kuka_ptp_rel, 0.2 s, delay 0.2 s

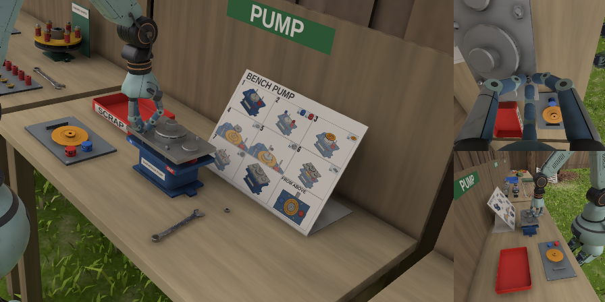R joints 2 10 121 -5 38 -141, 398 -32 149, 7 -6 -100, -79 61 -9, 12, tips 0 -14 147, 14 6 147, -11 7 146. Torso joints 287. Base. Camera -324 -1022 758, 64 60 -48, 73 -68 12

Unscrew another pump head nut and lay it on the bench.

PTP_REL {A1 -0.19, A2 -0.08, A3 0.05, A4 -0.59, A5 -0.06, A6 24.67}
GRIP(14.9)
SET_index({index_x -1.0, index_y 0.9, index_z 0.1})
